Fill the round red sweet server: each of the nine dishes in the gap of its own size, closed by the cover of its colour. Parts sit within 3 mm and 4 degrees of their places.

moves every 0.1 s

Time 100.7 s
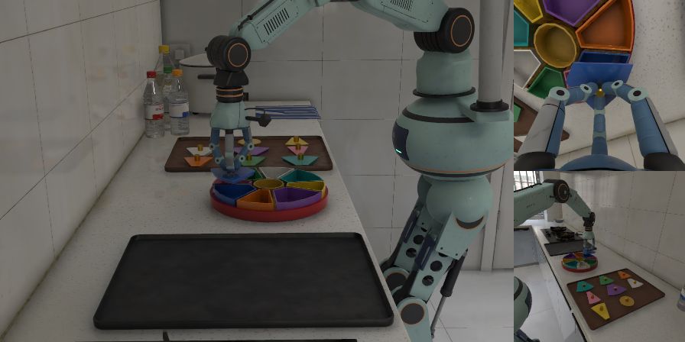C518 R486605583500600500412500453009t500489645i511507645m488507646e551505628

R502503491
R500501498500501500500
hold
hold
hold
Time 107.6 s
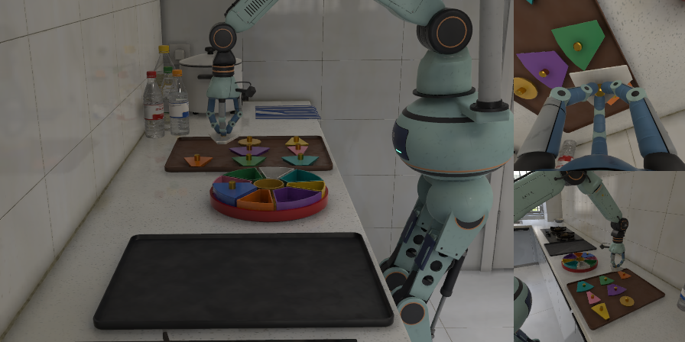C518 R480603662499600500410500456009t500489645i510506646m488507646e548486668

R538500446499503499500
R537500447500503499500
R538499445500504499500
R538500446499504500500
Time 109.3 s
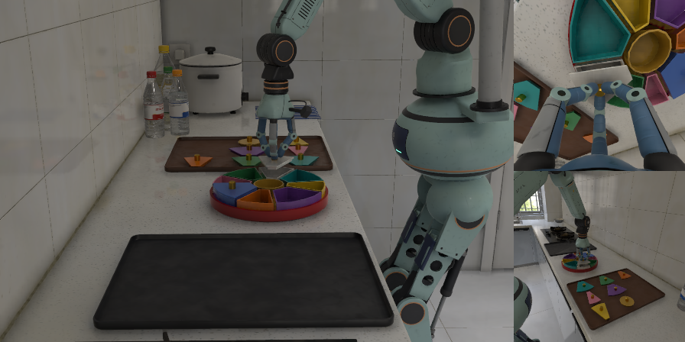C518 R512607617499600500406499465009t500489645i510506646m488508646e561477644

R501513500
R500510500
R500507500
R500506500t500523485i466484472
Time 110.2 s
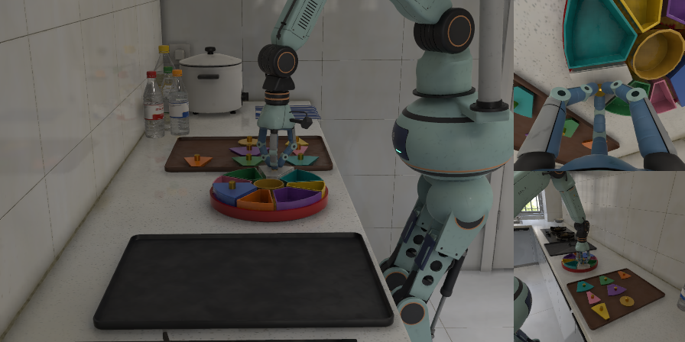C518 R512613617498600500406498465009t500489646i510506646m488508646e559481643

Rt500512493i481491488m519490488
Rt500499500i499500500m501500500
Rt500498500i502501500m498501500
R500499500500499500500t500496500i503502500m497502500
R500493500t500491500i508505500m493504500
R500486502t500491500i509505499m492504500
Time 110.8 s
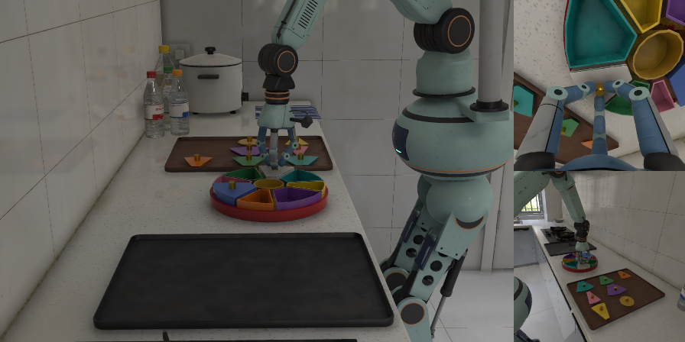C518 R512612617498600500407498464018t500484646i514508647m484510646e559480643

R498481511i506503500m496502500
R496480523t500497501
R493486538
R491495551
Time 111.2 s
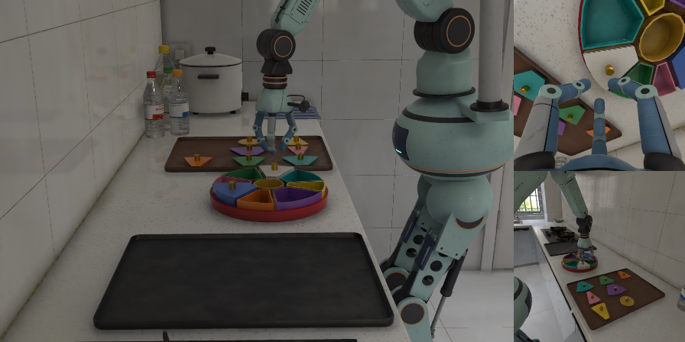C518 R510604627498600499407498464031t500477647i520512647m480512646e562474650

R490499558
R489500562
R489500561
R489500562501499499500
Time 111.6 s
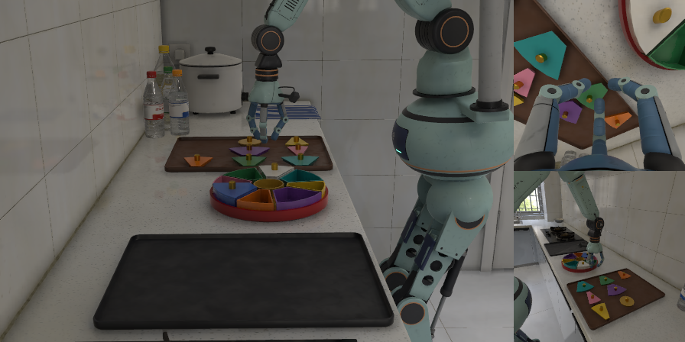C518 R506604652498600499407498464031t500477647i520512647m480512646e560473663

R489500563
R489500563
R489500562
R490501560
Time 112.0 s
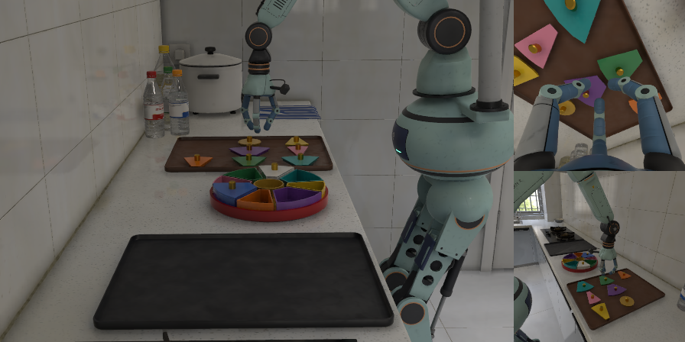C518 R501604679499600499407499463031t500477647i520512647m480512646e557474677

R489503561
R490507561
R490517557
R491525550501499499500
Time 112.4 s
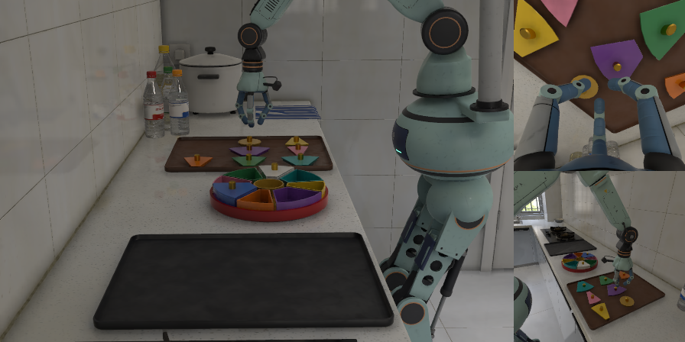C518 R498606703499600499407499463031t500477647i520512647m480512646e554480691

R493524537
R496517522
R499508510
R500503503
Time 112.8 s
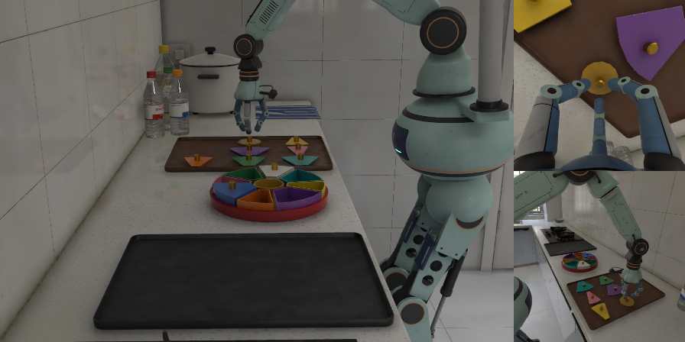C518 R495615717501600499407500462031t500477647i520512647m480512646e550488698

hold
hold
R500506499t500506500i495498500m504498500
R500511499
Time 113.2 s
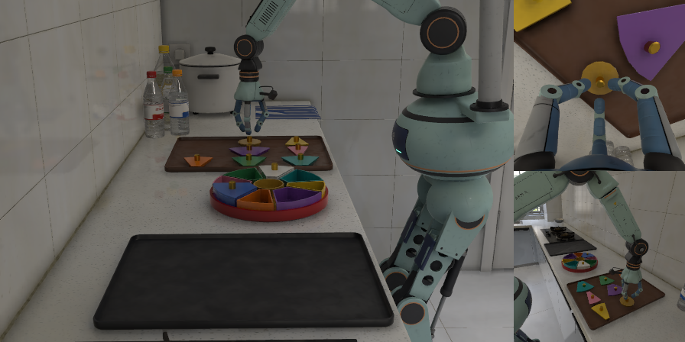C518 R495616717500600500407500462030t500477647i520512647m480512646e550489698

R500513499t500506500i495497500
R500511500t500506500i495497500m504498500
R500508500t500506500i495497500m504498500
R500505500t500506500i495497500m504498501
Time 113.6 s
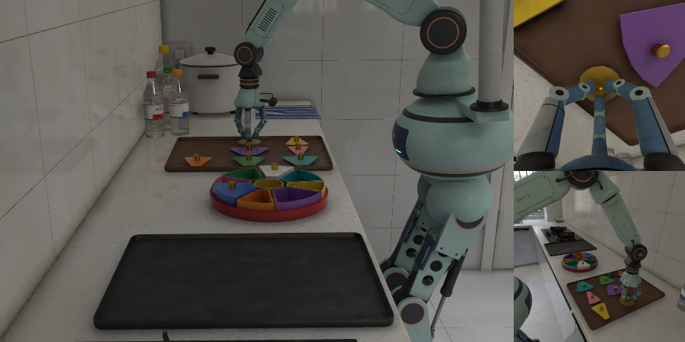C518 R495621717500600500407500462015t500486647i514508647m485509646e548492698

Rt500506499i495497499m504497500
Rt500506497i493496496m506496497
Rt500516491i480488487m519489487
R499499500t500525483i470482475m530482475
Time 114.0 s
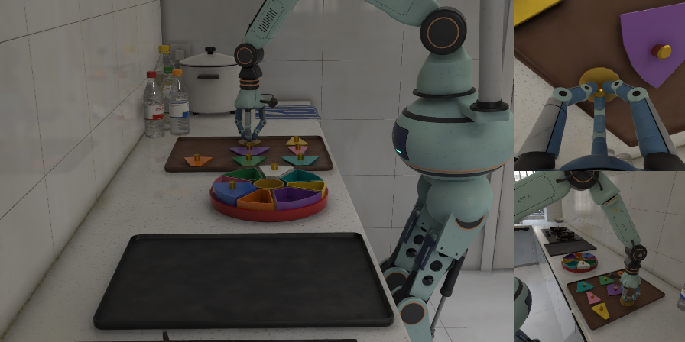C518 R495622716500600500407500462011t500489647i511507647m487508647e548492698

R500493500t500527481i467481471m532481472
R500484499t500521486i473485479m526484480
R501472493t500518489i477487483m523486483
R502464485t500519489i475486482m525485482
